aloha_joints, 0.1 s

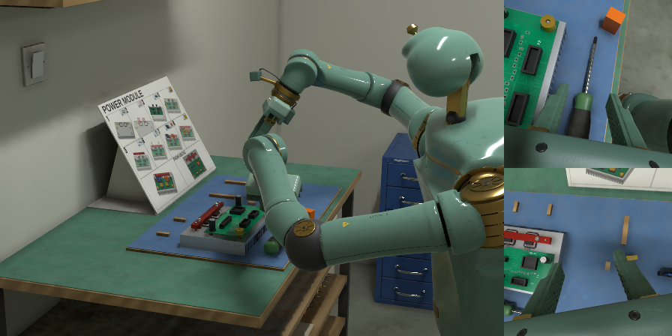R joints 133 83 -93 115 -122 95 1, 546 -411 183, 54 5 -84, 7 -100 -1, 60. L joints 90 -3 -66 82 -124 95 -56, 480 -180 75, -17 -56 -81, -96 28 1, 46. Torso joints 161. Camera 491 1568 702, 3 -96 -29, -100 -3 1
[1.573, -0.060, -1.158, 1.425, -2.163, 1.654, -0.978, 0.42, 2.314, 1.445, -1.629, 2.000, -2.122, 1.650, 0.010, 0.54, 0.161]

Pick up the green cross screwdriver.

[1.554, -0.055, -1.173, 1.428, -2.173, 1.635, -0.979, 0.42, 2.314, 1.445, -1.629, 1.999, -2.122, 1.650, 0.010, 0.54, 0.161]
